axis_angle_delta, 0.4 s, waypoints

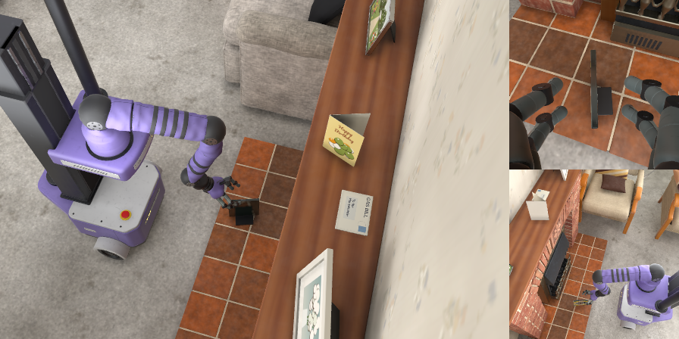R 470 111 264, 63 22 -74, 33 -94 0, 67, tips 19 -41 147, 18 41 147, -18 41 146, -18 -41 146. Camera 799 -803 2273, -12 46 -88, 96 27 1

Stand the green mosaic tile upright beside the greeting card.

position: 1.8 0.6 -3.4; rotation: -0.25 0.51 -0.82 0.2; gripper: 5.6; thumb: 0.0 0.5 0.0; index: 0.0 -0.5 0.0; middle: 0.0 -0.5 0.0; ring: 0.0 0.5 0.0
